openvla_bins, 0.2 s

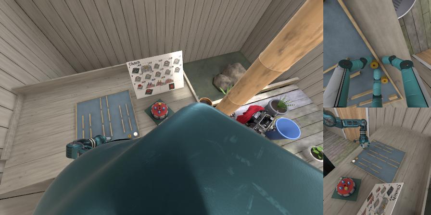R -379 264 827, 0 45 89, -66 67 -34, 31, tips 0 -24 152, 20 12 153, -21 12 152. Base. Head -53 63. Camera 885, 0 -46 -89

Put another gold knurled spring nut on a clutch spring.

128 129 131 128 128 128 53 128 128 128 128 128 128 128 128 128 128 128 128 128 128
